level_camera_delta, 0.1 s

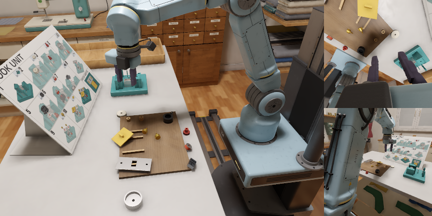R -103 375 664, 0 100 0, -88 0 48, 42. Camera 542, -2 59 81, 100 3 0

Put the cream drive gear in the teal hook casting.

R475532529500482500500
